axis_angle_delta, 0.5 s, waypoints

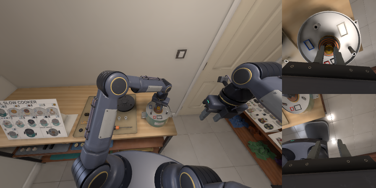R 282 -264 1222, 0 0 -100, 0 -100 0, 48. L 468 -80 1000, 0 0 -100, -38 -93 0, 25. Base. Camera 51 7 1593, 67 8 -74, 11 -99 0

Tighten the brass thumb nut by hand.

right position: 0.0 0.0 0.0; rotation: -0.88 0.34 -0.34 0.1
left position: 0.0 0.0 -0.1; rotation: 0.00 0.00 -1.00 65.0; gripper: 1.5
base: 0.0 -0.1 0.0
